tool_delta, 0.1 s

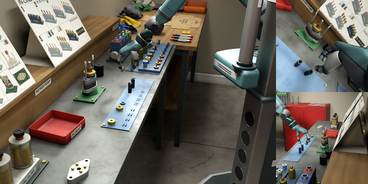R -29 573 1475, -1 100 1, -99 -1 13, 28, tips 15 25 124, 21 68 125, 4 68 125. Base. Camera 1472, 1 42 91, 100 -3 0

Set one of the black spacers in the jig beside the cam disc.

R499478519501500501499t500500500i500500500m500500500 B500500500
